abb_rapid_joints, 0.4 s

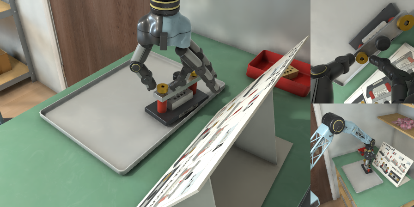R joints 8 44 3 90 -4 47 -19, 795 -75 106, 0 -1 -100, 96 27 0, 29, tips 0 -27 175, 30 117 163, 0 25 178, -30 119 161. Torso joints 518. Camera 968 -665 538, -24 74 -63, 95 31 0
MoveAbsJ [8.0,43.6,3.4,90.0,-3.7,46.6,-18.5], vmax, fine, tool0;
g_MoveTo 29.4;
Set_thumb [0.0,-27.4,175.5];
Set_index [30.3,117.4,162.6];
Set_middle [0.0,25.3,177.8];
Set_ring [-30.3,119.5,161.2];
Set_torso [517.7];

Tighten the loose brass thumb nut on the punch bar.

MoveAbsJ [10.6,44.0,7.0,90.0,-6.6,46.7,-30.5], vmax, fine, tool0;
Set_thumb [0.0,-27.7,175.4];
Set_index [30.3,124.3,157.4];
Set_middle [0.0,25.4,177.8];
Set_ring [-30.3,123.8,157.8];
